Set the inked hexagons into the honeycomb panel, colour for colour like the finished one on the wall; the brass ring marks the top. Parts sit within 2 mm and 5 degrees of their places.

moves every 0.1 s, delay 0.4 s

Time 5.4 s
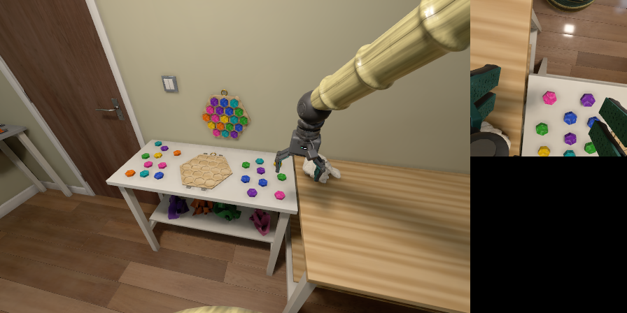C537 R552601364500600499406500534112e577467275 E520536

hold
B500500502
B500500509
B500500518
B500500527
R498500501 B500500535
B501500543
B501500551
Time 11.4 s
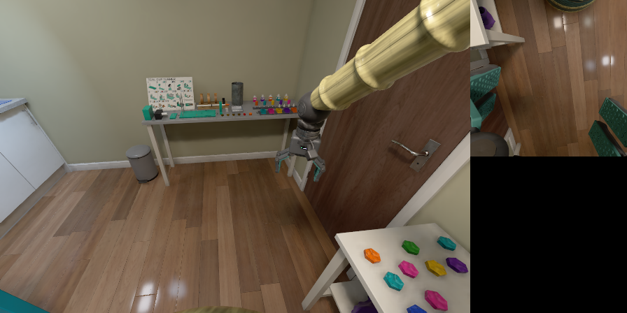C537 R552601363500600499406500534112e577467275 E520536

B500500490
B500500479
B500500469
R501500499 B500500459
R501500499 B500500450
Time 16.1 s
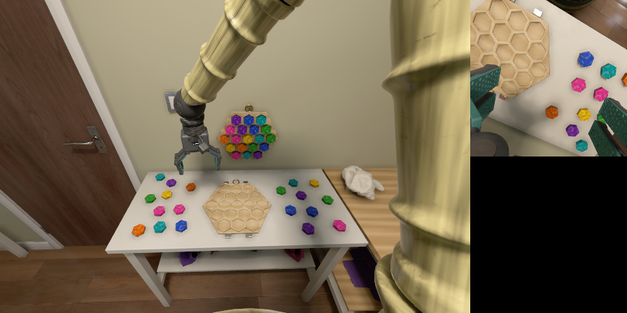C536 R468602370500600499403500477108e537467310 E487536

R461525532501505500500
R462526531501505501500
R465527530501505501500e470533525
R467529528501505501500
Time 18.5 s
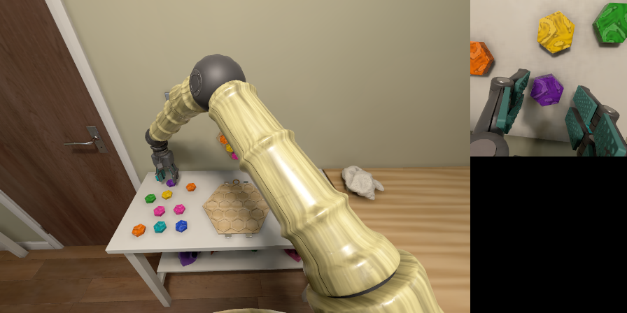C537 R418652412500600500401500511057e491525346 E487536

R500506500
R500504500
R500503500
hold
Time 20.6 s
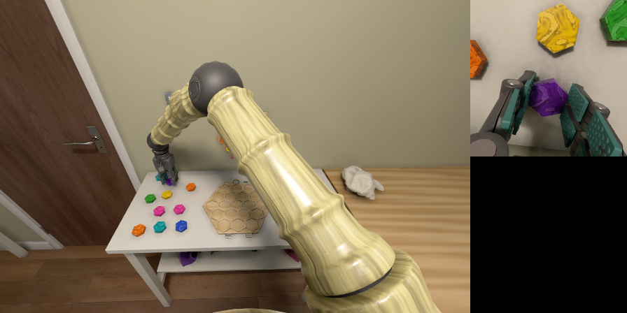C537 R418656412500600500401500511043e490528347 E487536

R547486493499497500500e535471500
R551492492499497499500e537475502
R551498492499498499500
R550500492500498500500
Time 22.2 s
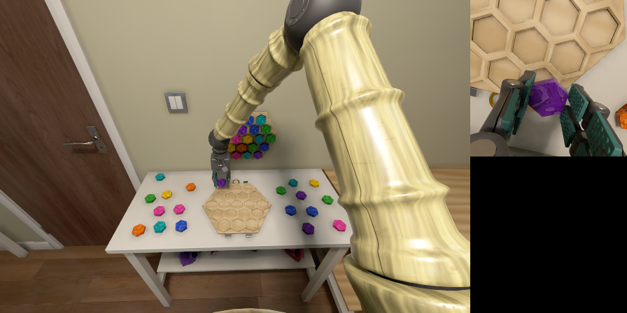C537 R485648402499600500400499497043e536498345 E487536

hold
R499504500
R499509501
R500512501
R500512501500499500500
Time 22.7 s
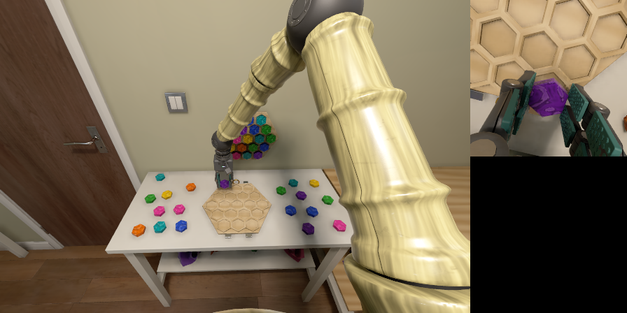C537 R487649402500600500400500497043e537498346 E487536

R500510500
R500507500
R500505500
R500504499
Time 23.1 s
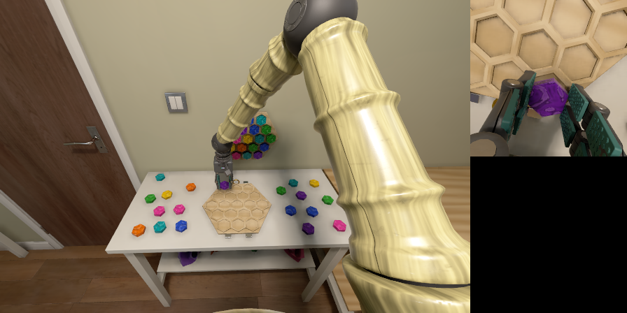C537 R487653402500600500400500497043e536500347 E487536

hold
hold
R500501500
hold
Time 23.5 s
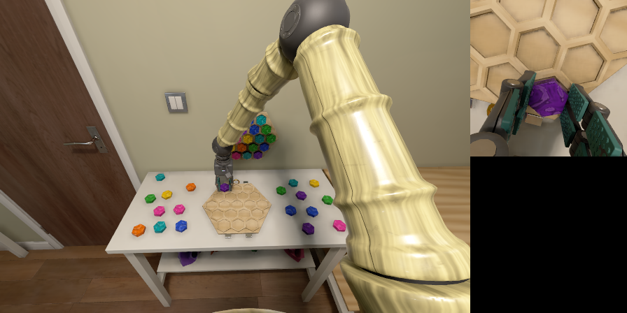C537 R487656402500600500400500496043e535502349 E487536

R500501500500500500510
R500501500500500500503
R500500500
hold
R499498500
R499494500
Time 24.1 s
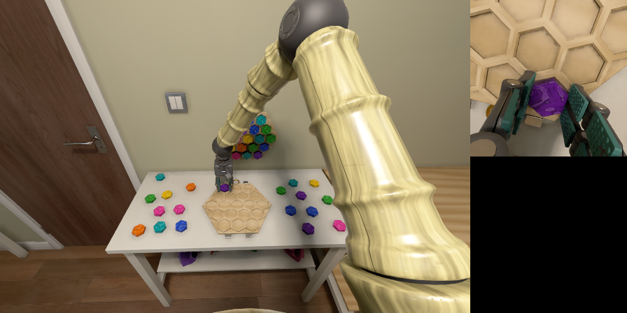C536 R487657402500600500400500496043e535502349 E487536

R499489499
R499485498500499500500
R497482496500498500511
R491483489500498500500
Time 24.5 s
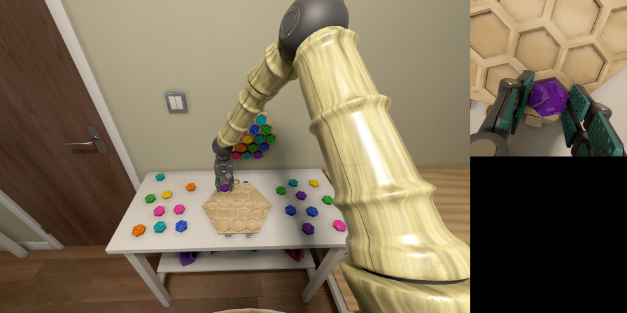C537 R487657402500600500400500496046e535502349 E487536

R484488480500497500500
R477493471500497500500e487490489
R472497466500497500500
R470500463500497500500
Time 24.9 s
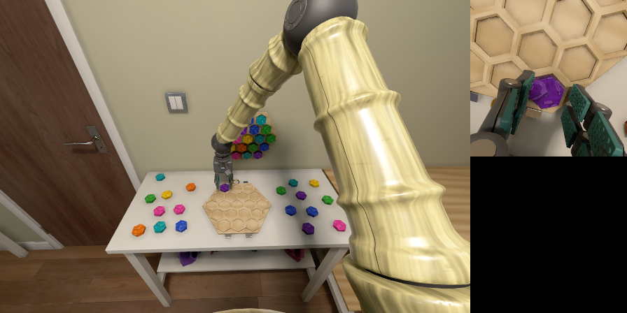C537 R486651401500600500400500495050e536498346 E487536

R469500463499497500500
R468500462499496500500
R470500463500496500500
R470500463500497500500
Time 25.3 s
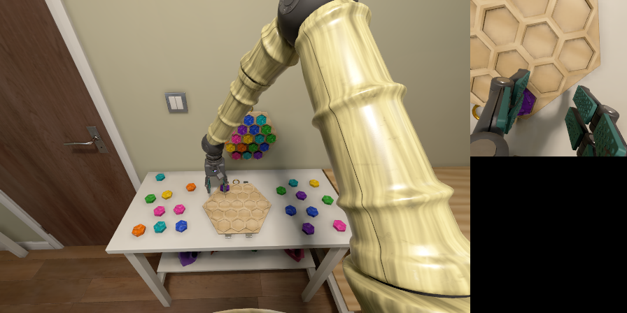C537 R477647390500600500400500490057e530493340 E487536

R470501463499497500500
R470503464499497501500e478498487
R473504467500497501500e479500488
R478505473500497500500
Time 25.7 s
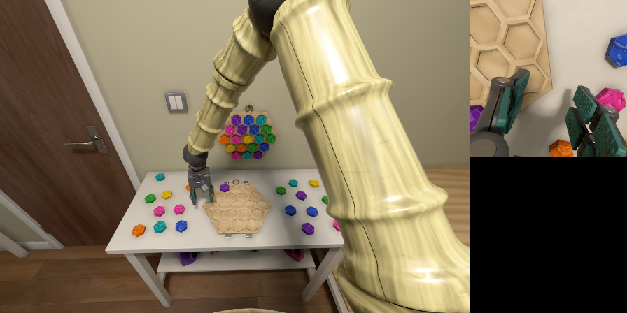C537 R464647373500600500401500485057e517490333 E487536

R482506478499497500500
R488506485499497501500
R493505492500498501500
R498503496500499500500
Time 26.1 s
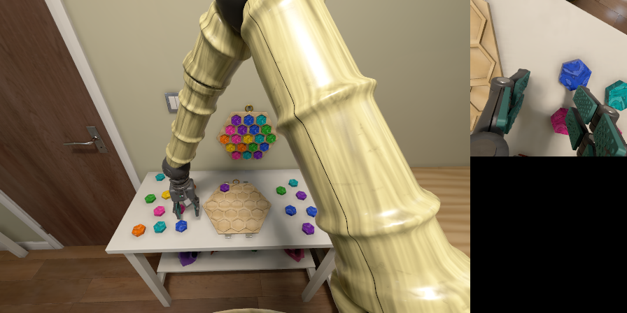C537 R452648358500600500402500481057e506488326 E487536

hold
R500500500
hold
hold
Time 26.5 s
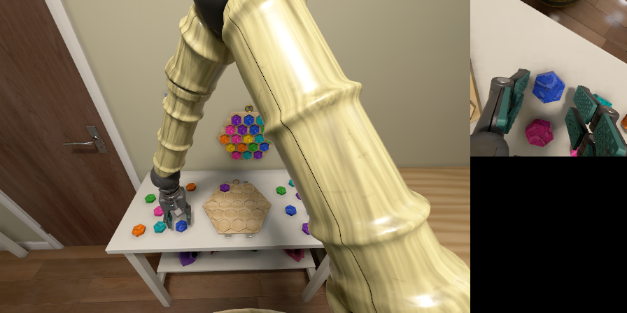C537 R446651351500600500403500477057e500489324 E487536

hold
R500505500
R501510500
R501513501
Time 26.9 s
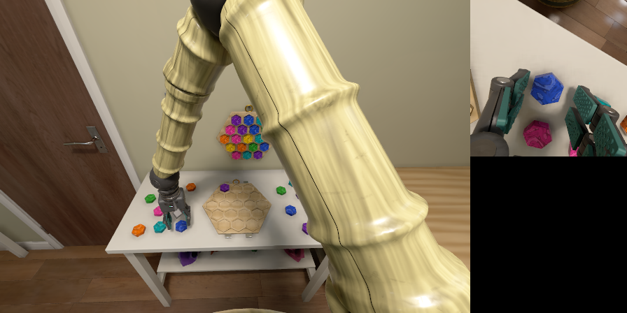C537 R446651351500600500403500476057e500490324 E487536

R500512501500501500500
R500509500
R500507499
R500504500
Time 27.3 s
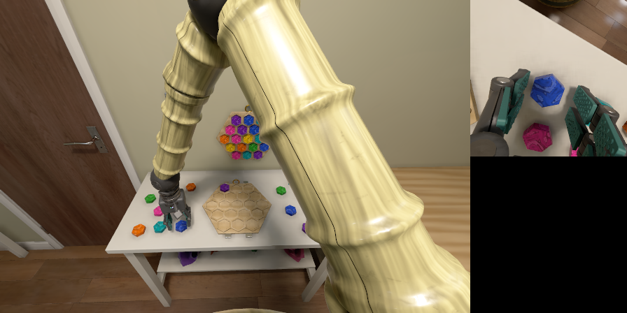C537 R446653351500600500403500476057e499491325 E487536

R500502500
R500501500
R500500500500500500480
hold
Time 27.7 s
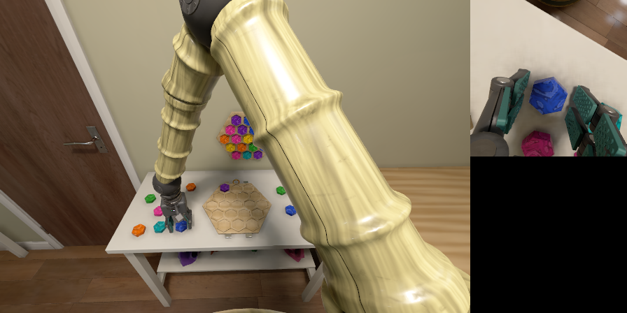C537 R446658351500600500403500477057e497494326 E487536

hold
hold
hold
R500500500500500500492
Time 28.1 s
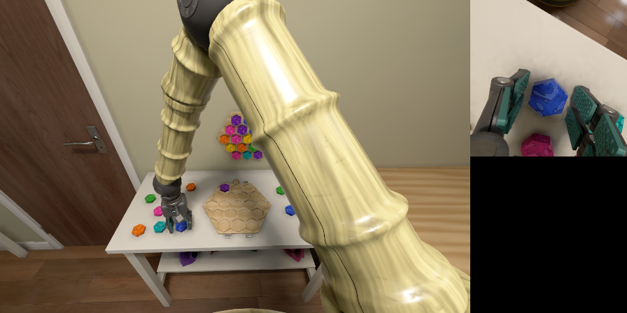C537 R446658351500600500403500477054e496494326 E487536

hold
hold
R500495500
R500490500
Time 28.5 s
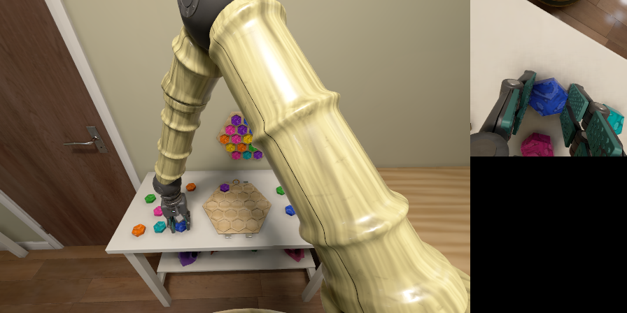C537 R446658351500600500403500477043e496494326 E487536

R502484501500501500500
R505482503500502500500
R512481511500502500500
R521482519500503500500
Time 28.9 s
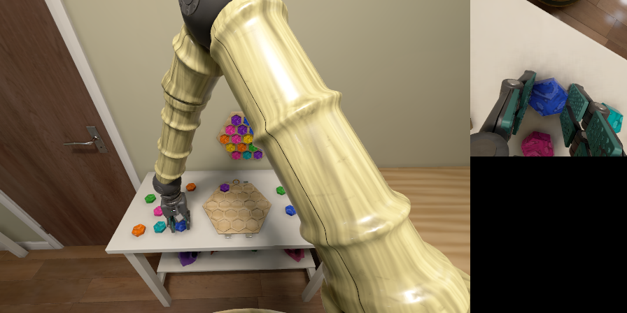C537 R446657351500600500403500477043e497494326 E487536

R531485528500503500500
R538487535500503500500e540495515
R540492538500503500500e541499518
R541498538500503500500e535503517
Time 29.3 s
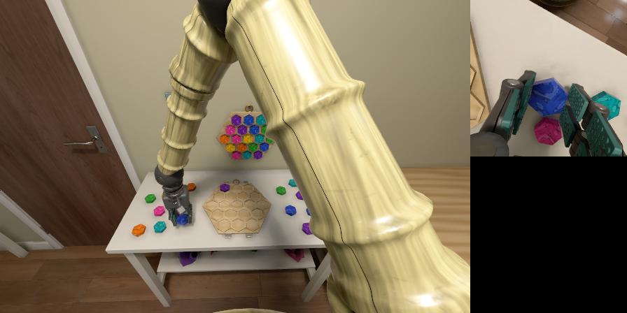C536 R450649355500600500402500480043e502489324 E487536

R541500537500503499500e532505516
R540500537500504499500e532505515
R540500537501504500500e531506514
R541502537501503500500e530508514
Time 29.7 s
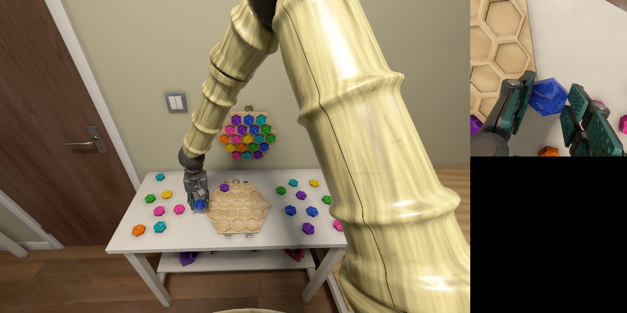C537 R466645370499600500401499485043e518487330 E487536

R539503536501503499500e529509514
R536504533500503499500e526510513
R530505528500503499500e519509510
R523506521501503500500
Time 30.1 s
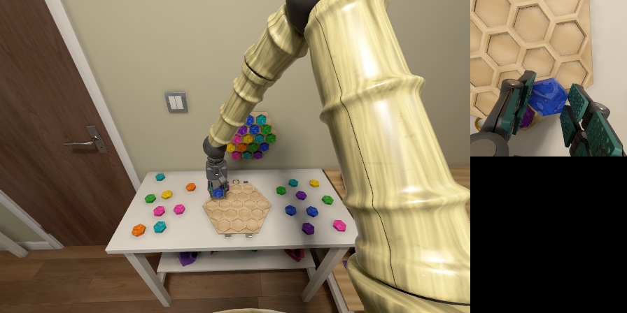C537 R483645386499600500401499490043e533489338 E487536

R515506513501502500500
R508504508500502500500
R503502504
hold
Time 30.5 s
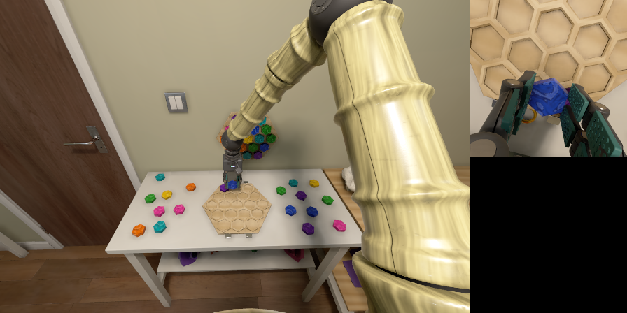C537 R498648399500600499400500494043e545494344 E487536

hold
hold
hold
R500504499
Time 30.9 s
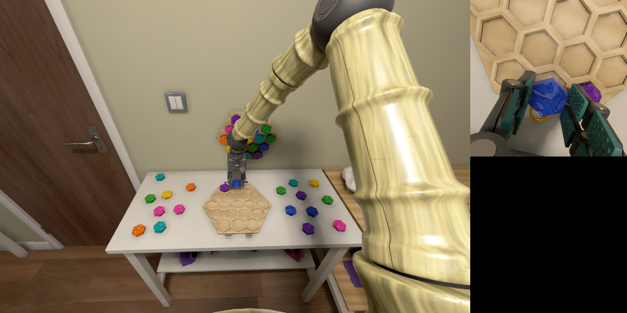C537 R501649403499600499400499497043e548497346 E487536

R500509499
R500512499501500499500
R500512499
R499509499
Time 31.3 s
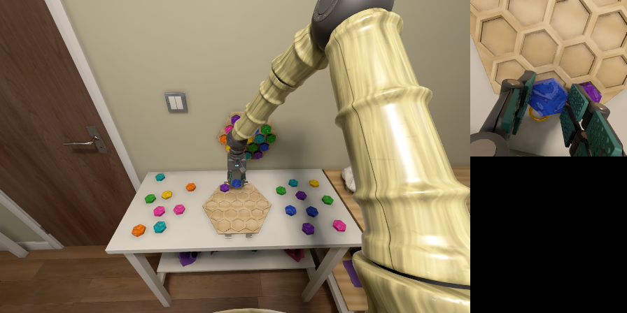C537 R501649403499600500400499497043e548496346 E487536

R500507500
R500506500
R500504500
R500503499
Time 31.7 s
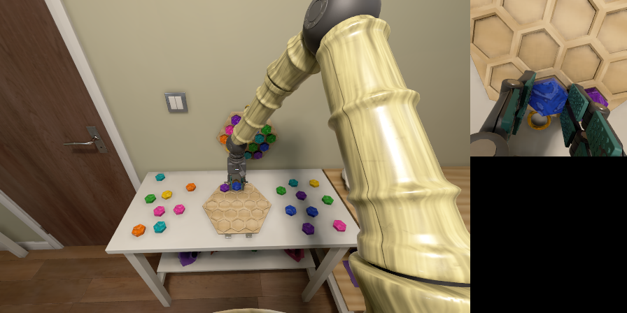C537 R501654402500600500400500497043e545499347 E487536

hold
hold
R500501499500500500510
hold
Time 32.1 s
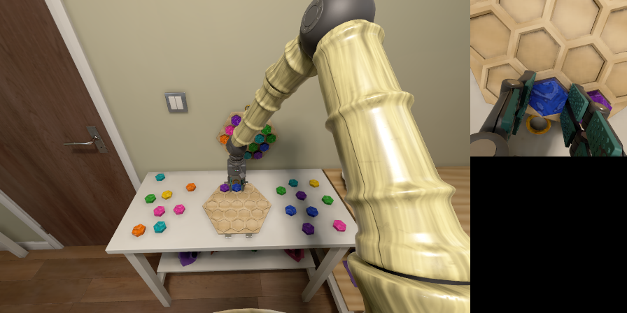C537 R501656402500600500400500497043e544500348 E487536

R500500500
R499498500
R499494500
R498489500500500500493
R497484500500502500500
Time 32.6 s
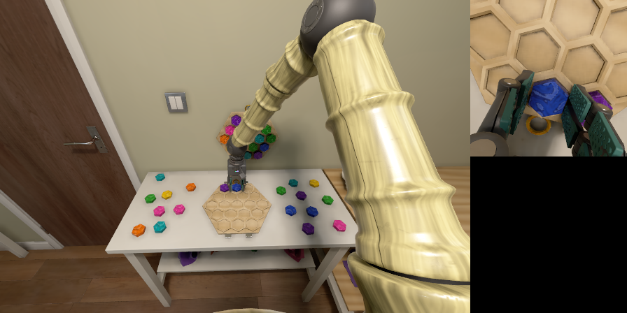C537 R502657402500600500400500497053e544500348 E487536

R494482501500504500507
R484484503500505500500e496495495
R473489505500505500500e487500498
R462495508500506500500e474505501
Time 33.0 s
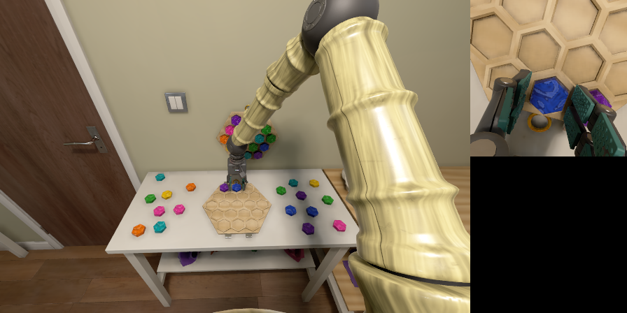C537 R501654402500600500400500497050e545499347 E487536

R453498510500506500500
R450500510500506500500
R450500510500506500500
R449500510500506501500
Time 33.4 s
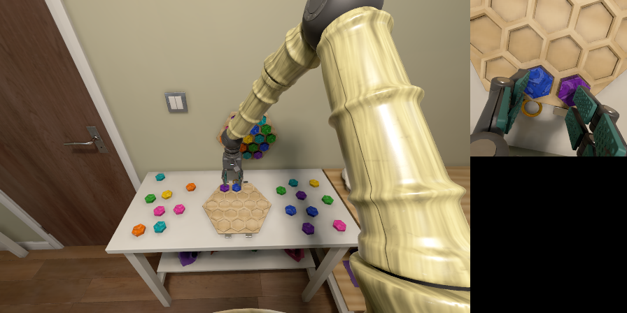C536 R495648404500600500400500503057e542496345 E487536

R448500510500506501500
R448500510500506500500
R449500510501506500500e468518501
R449500510501506501500e470520501
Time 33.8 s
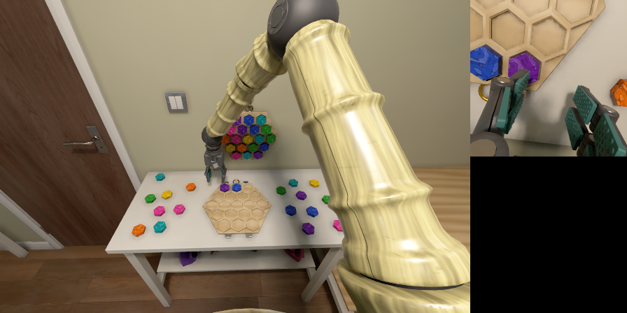C537 R474647408501600500401501513057e526501346 E487536

R450499510501506501500e469521500
R450500510500506500500e467524499
R450500510500505500500
R449501510501505501500
